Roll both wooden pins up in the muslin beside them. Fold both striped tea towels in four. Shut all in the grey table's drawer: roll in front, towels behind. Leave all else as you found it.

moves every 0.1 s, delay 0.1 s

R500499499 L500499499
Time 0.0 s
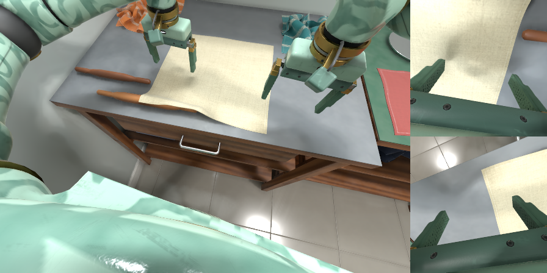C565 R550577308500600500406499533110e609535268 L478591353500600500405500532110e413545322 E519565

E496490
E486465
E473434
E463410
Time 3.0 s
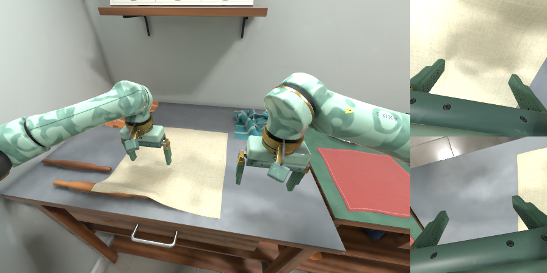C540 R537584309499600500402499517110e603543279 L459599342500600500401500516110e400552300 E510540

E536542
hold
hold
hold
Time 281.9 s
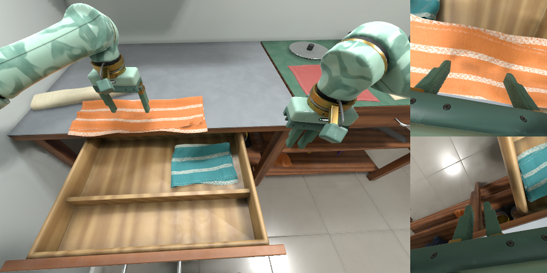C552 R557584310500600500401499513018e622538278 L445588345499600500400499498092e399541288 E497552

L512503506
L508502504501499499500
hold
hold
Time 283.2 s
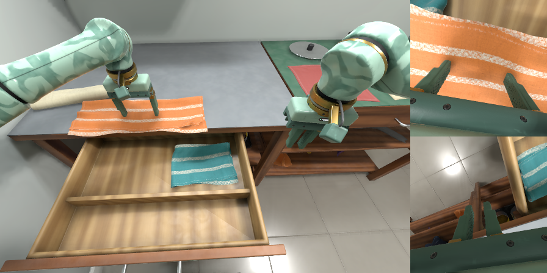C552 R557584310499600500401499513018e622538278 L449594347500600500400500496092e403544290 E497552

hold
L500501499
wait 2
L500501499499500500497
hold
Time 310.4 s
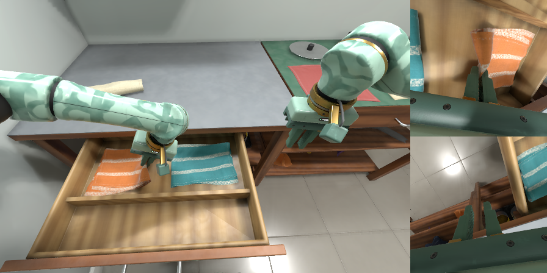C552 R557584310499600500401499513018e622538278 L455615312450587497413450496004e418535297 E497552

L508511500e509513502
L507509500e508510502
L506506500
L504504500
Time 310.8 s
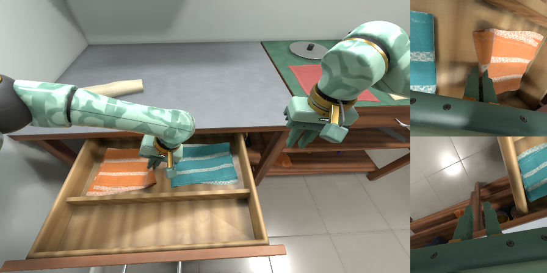C552 R557584310499600500401499513018e622537278 L458619312450587497413450496004e421540298 E497552

hold
L500500499
L500500499500500501500
hold
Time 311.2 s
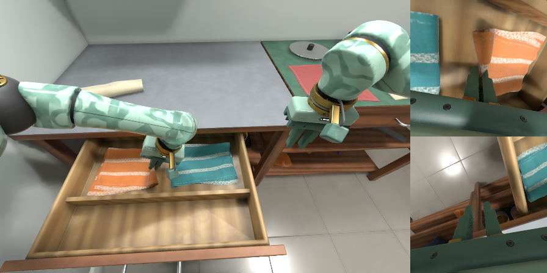C552 R557584310499600500401499513018e622537278 L458620312450587498413450496004e422541298 E497552

hold
hold
L500499500500500500515
hold
hold
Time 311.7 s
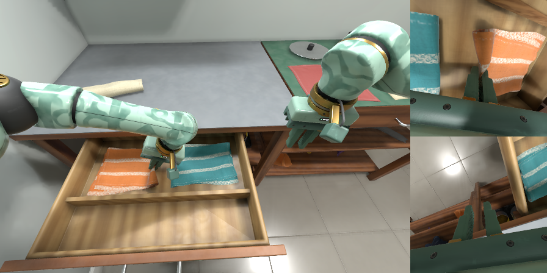C552 R557584310499600500401499513018e622537278 L459620312450586497414450496004e423541298 E497552

hold
L501499499500500499500
L503498499500500498500
L506496500500500497500
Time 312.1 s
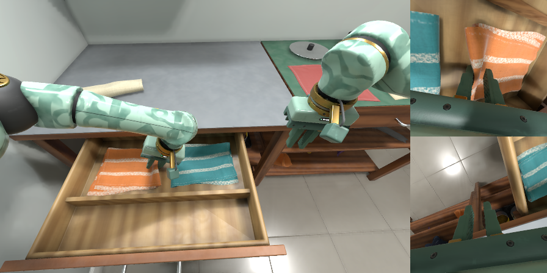C552 R557584310499600500401499513018e622537278 L459620312450587497413450496019e423541298 E497552

L509495500500500496500
L511494500500500495500
L511493500501500495500
L511492500501500494500
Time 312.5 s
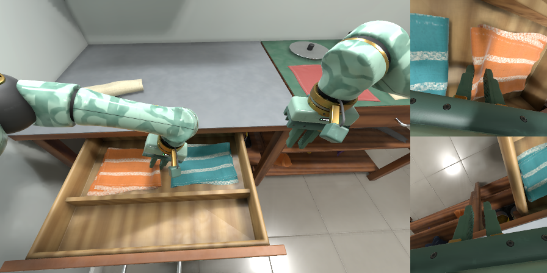C552 R557584310499600500401499513018e622537278 L462618312455589497411455496019e422540298 E497552

L512492500501500493500
L511491500500500492500
L509490500500500492500
L505487499500500492500
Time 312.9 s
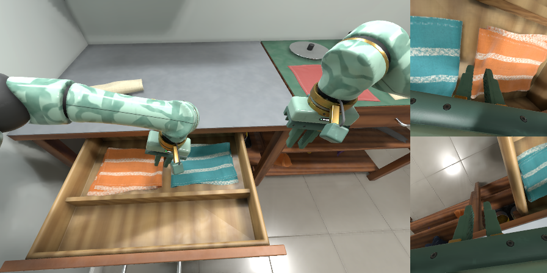C552 R557584310499600500401499513018e622537278 L467615313464593498407464496019e420539298 E497552

L503484496501500492500
L501481492501500492500
L499480488500500492500
L499480486500500492500e479494491
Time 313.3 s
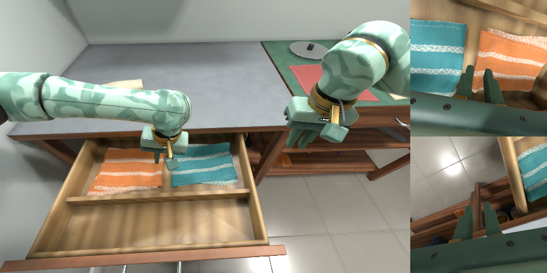C552 R557584310499600500401499513018e622537278 L469609311475597499403475495019e414536296 E497552

L499483485500500492500e478497490
L498487481500500492500
L498492477500500492500
L499496472500500493500
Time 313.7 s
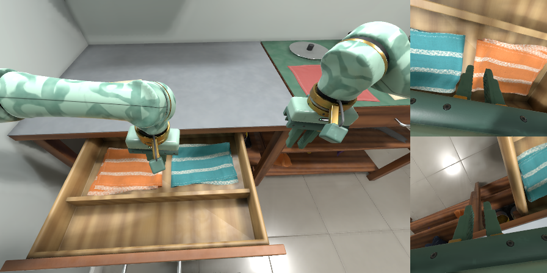C552 R557584310499600500401499513018e622538278 L468602305487599500401487495019e405535292 E497552

L499497468500500493500
L499497470500500493500
L499498476500500495500
L499499485499500497500
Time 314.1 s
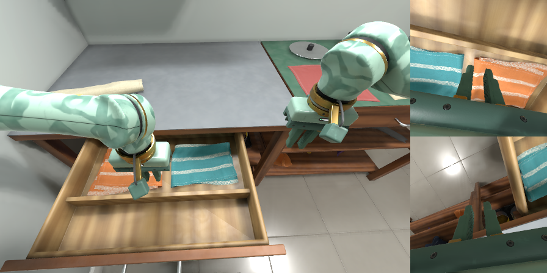C552 R557584310499600500401499513018e622538278 L468600293497600500400497495019e397535287 E497552

L499500492499500499500
hold
hold
L501499500
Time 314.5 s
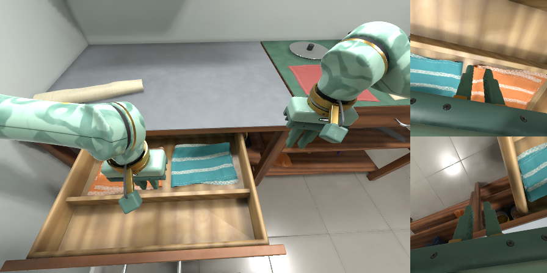C552 R557584310499600500401499513018e622538278 L467600289500600500400500495019e395536286 E497552

L501500497
L500501492
L500504486
L501507480
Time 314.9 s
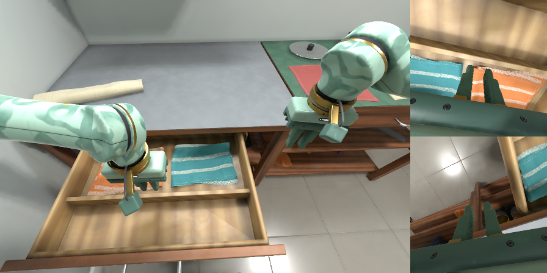C552 R557584310499600500401499513018e622538278 L467600288500600500400500495019e396536286 E497552

L501509479e502510501
L501510482
L500512488
L500515494
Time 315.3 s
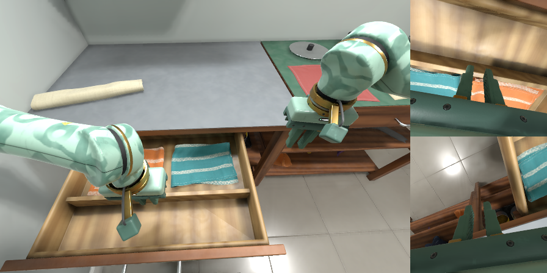C552 R557584310499600500401499513018e622538278 L468604280500600500400500495019e396539286 E497552

L500518498
L500520499
L500519499
L500515499
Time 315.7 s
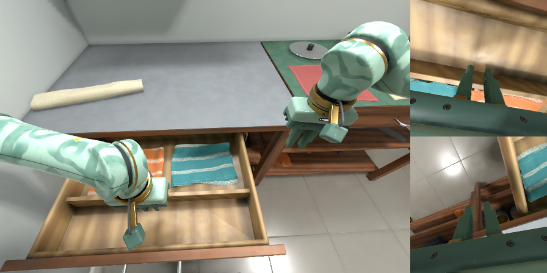C552 R557584310499600500401499513018e622538278 L468611279500600499400500495019e397545286 E497552

L500510501
L500504504
L500501507
L500500510
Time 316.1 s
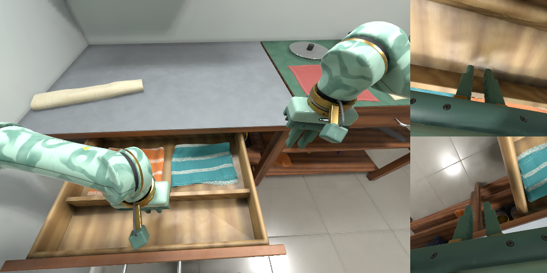C552 R557584310499600500401499513018e622538278 L468616279500600499400500495019e397548286 E497552

L499500511
L499499512
L499499513
L499499515
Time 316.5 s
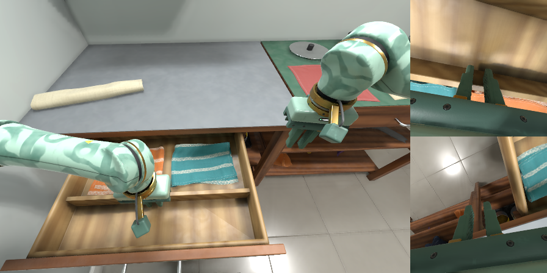C552 R557584310499600500401499513018e622538278 L468616284500600499400500495019e396548285 E497552

L499499516
L499499517
L499499518
L499499518
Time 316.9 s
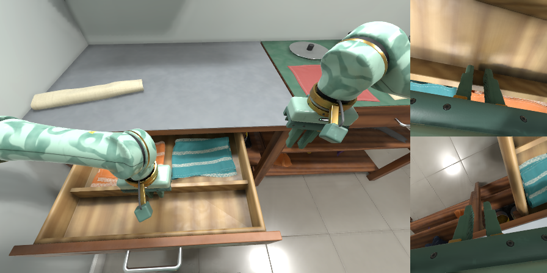C552 R557584310499600500401499513018e622538278 L467616290500600499400500495019e396548285 E497552

L499499518
L500499518
L500499518
L500499517
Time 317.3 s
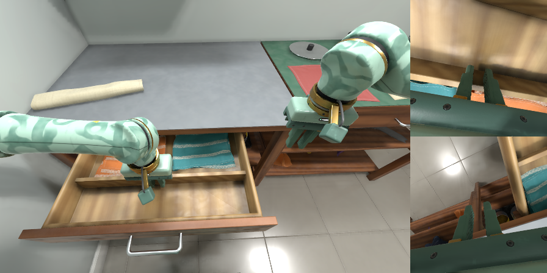C552 R557584310499600500401499513018e622538278 L467616297500600500400500495019e397547286 E497552

L499499517
L499499516
L500499514
L500499512
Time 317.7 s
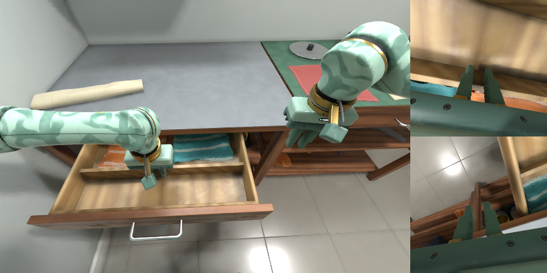C552 R557584310499600500401499513018e622538278 L467616304500600500400500495019e398547287 E497552

L500499511
L499499510
L500499507
L500499504
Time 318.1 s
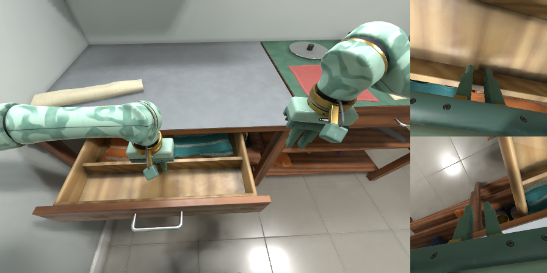C552 R557584310499600500401499513018e622538278 L466616309500600500400500495019e399547287 E497552

L500499502
hold
hold
L500499500
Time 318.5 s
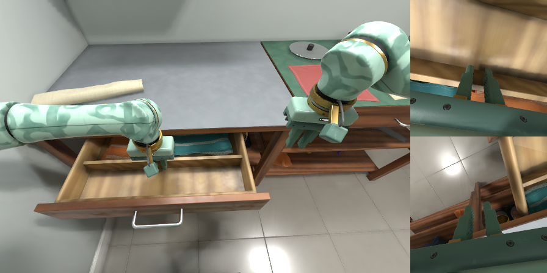C552 R557584310499600500401499513018e622538278 L466616310499600500400499495019e399547287 E497552

hold
L500497499
L500493496
L499488493
L499484491
L498480493
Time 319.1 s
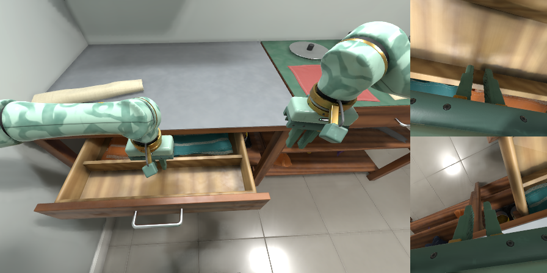C552 R557584310499600500401499513018e622538278 L466614309500600500400500495019e399545287 E497552

L497478496500501500500e495490498
L496475499500504500500
L494473500499506500500
L493472501499507500500
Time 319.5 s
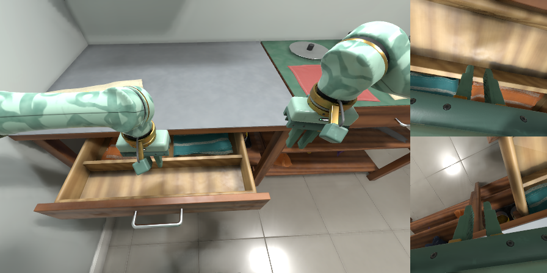C552 R557584310499600500401499513018e622538278 L465605307500600500400500498019e396541286 E497552

L492472501500508500500
L493478501500507500500
L496488500
hold
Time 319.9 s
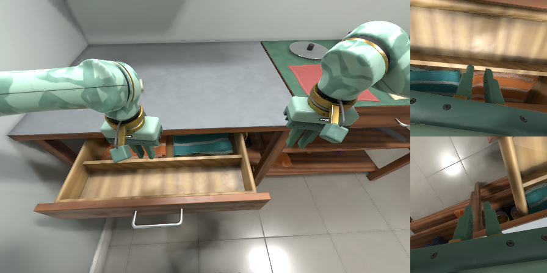C552 R557584310499600500401499513018e622538278 L462594308500600500400500508019e394534284 E497552

L500500500
hold
L498495500500503500540
L493486501500506500540
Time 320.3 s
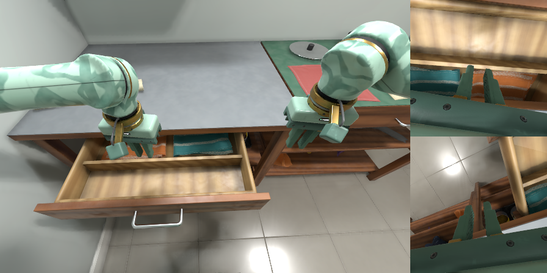C552 R557584310499600500401499513018e622538278 L462593308500600500400500509019e393533284 E497552

L489480503500509500540
L485481504500511500540
L482483507500512500540
L478483511500513500540
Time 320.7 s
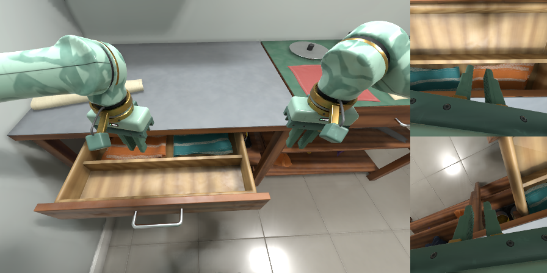C552 R557584310499600500401499513018e622538278 L458587310500600500402500521033e391531282 E497552

L475483513500515500529
L473484515500516500500
L471485517500516500500
L470486518500516501500
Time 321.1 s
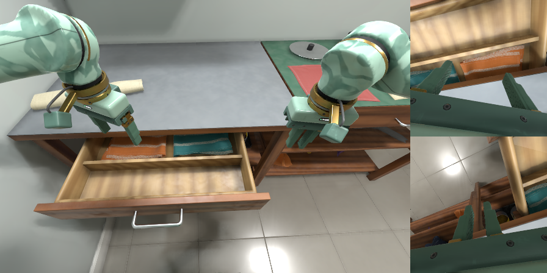C552 R557584310499600500401499513018e622538278 L447580315500600500409500541088e386530277 E497552

L469488518500517501500
L469490519500517500500
L470492519500516500500
L472494518500515500500
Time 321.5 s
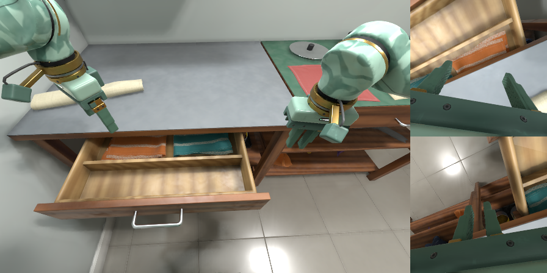C552 R557584310499600500401499513018e622538278 L435575323500600500421501561088e382530274 E497552

L473496517501515501500
L474499517501515501500
L474500519501515500500
L473499520500516500500
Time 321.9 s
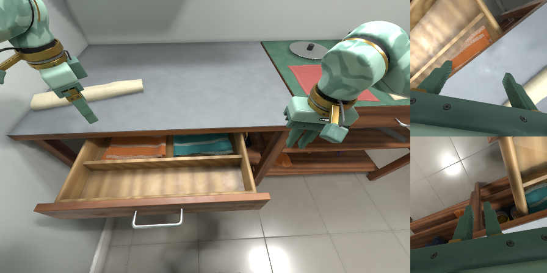C552 R557584310499600500401499513018e622538278 L423574330500600500436500577088e381532273 E497552

L473499520500516500500
L474499519501516501500
L476500518501515501500
L479499516501513500500
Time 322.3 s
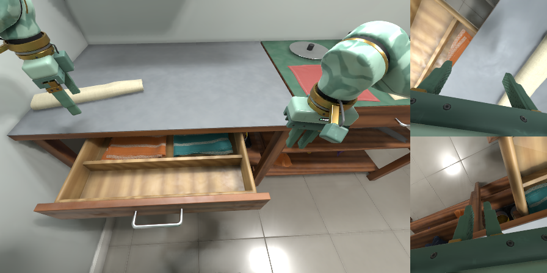C552 R557584310499600500401499513018e622538278 L412574339500600499456501590088e383535274 E497552

L484499513501510500500
L489499509501506500500
L494499505501503501500
hold
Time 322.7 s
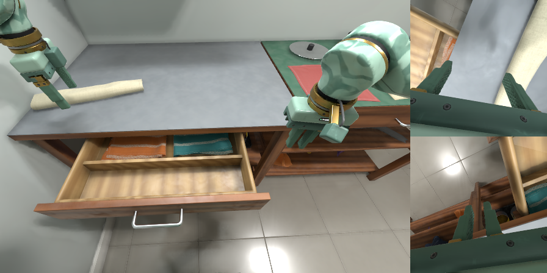C552 R557584310499600500401499513018e622538278 L404574344501600500470501595088e385536277 E497552

hold
L500499500500500500500
hold
hold
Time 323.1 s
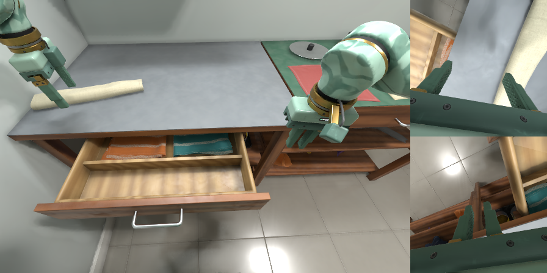C552 R557584310499600500401499513018e622538278 L404574345500600500471500596088e385536277 E497552

hold
B503500500
B506500500
B510500500
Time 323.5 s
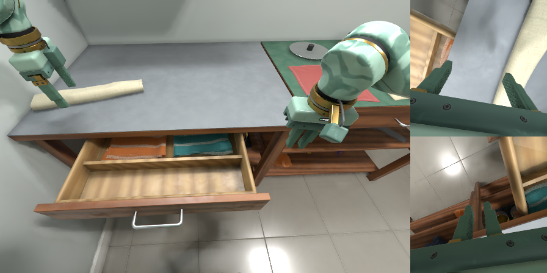C552 R557584310499600501401499513018e622538278 L404573345500600500471500596088e385536277 E497552

B512500500
B515500500
B516499500
B518499500
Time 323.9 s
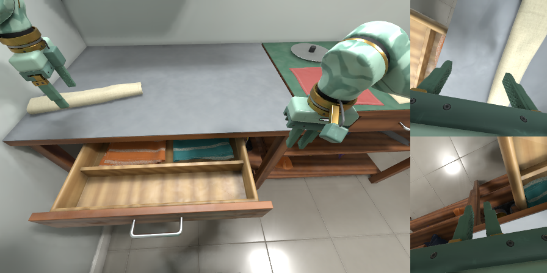C552 R557584310499600501401499513018e622538277 L404574345500600500471500596088e385536276 E497552

B519499500
B520500500
B519500500
B518499500
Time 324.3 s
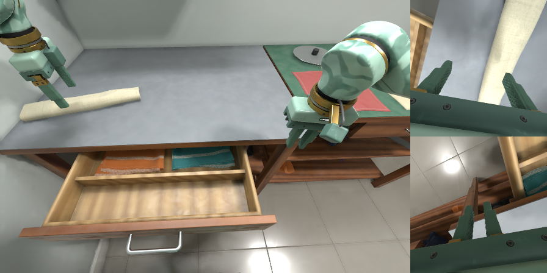C552 R557584310499600500401499513018e622538277 L404574345500600500471500596088e385536276 E497552

B516499500
B514499500
B512500500
B509500500
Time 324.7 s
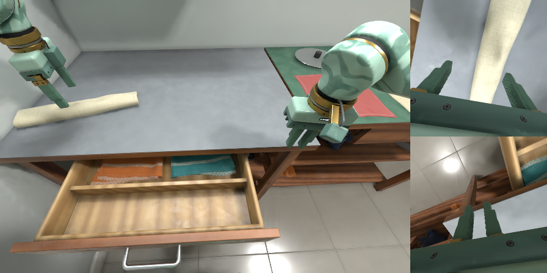C552 R557584310499600500401499513018e622537277 L404574345500600500471500596088e385536276 E497552

B505500499
hold
hold
hold
